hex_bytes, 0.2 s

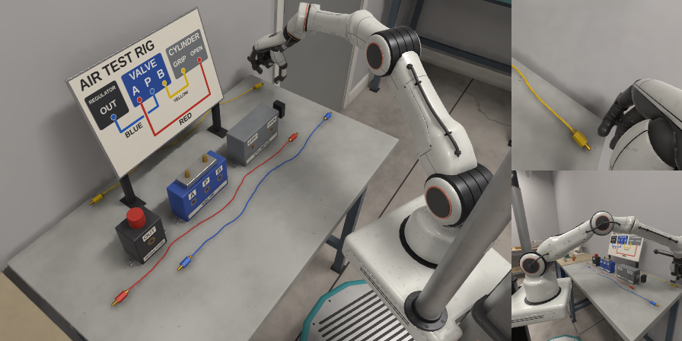R 43 901 1290, 0 100 0, -80 1 60, 33, tips 22 26 168, 23 100 158, 9 62 106, -14 57 94, -30 55 85. Base. Camera 957, 0 74 68, 100 0 0

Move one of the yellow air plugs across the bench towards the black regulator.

7948807C580E8067FECFA8068177D98097BF805800800800800800800800800800800800800
